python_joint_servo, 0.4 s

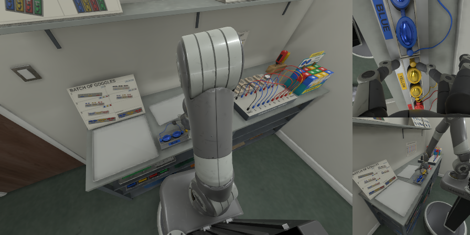R joints -20 18 -29 137 18 26 -33, 448 -44 871, 12 -1 -99, 99 -4 12, 40, tips 0 -41 173, 30 119 162, 0 22 169, -30 116 163. Torso joints 729. Base. Camera 11 139 1592, 61 -15 -78, -24 -97 0
arm.servo_j([-0.356, 0.310, -0.506, 2.391, 0.313, 0.448, -0.584])
arm.gripper.move(0.040)
arm.move_thumb(0.000, -0.041, 0.173)
arm.move_index(0.030, 0.119, 0.162)
arm.move_middle(0.000, 0.022, 0.169)
arm.move_ring(-0.030, 0.116, 0.163)
torso.move(0.729)
base.move(0.000, 0.000, 0.000)

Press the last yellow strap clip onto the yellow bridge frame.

arm.servo_j([-0.475, 0.181, -0.626, 2.365, 0.080, 0.602, -0.449])
arm.gripper.move(0.072)
arm.move_thumb(0.000, -0.047, 0.175)
arm.move_index(0.030, 0.124, 0.157)
arm.move_middle(0.000, 0.047, 0.177)
arm.move_ring(-0.030, 0.124, 0.157)
